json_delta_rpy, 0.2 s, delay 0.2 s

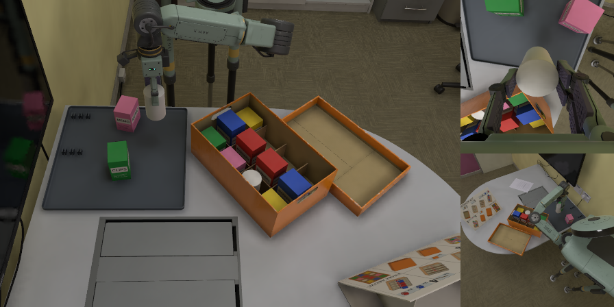R 514 -293 247, 0 -1 -100, -98 18 0, 58. Base. Camera 1389 -469 1098, -55 28 -79, 37 93 6

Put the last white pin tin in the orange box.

{"arm": {"position": {"x": 18.7, "y": 43.2, "z": 0.1}, "rotation": {"roll": -0.3, "pitch": 0.0, "yaw": 3.8}, "grip": 0.45}}
